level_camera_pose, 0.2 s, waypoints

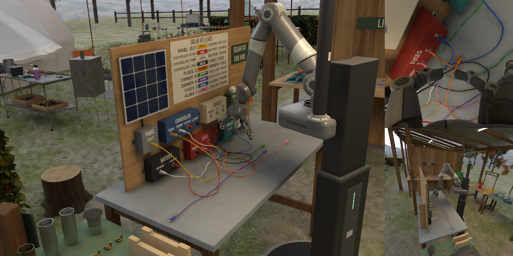R 179 699 1913, -31 91 29, 95 32 0, 21, tips 0 -24 158, 30 125 157, 0 21 160, -30 125 157. Base. Camera 851, -1 33 94, 100 4 0
R545675728469591529595532500021t500500500i500500500m500500500r500500500 B500500500

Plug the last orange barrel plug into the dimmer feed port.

R545679728480596521597523488022
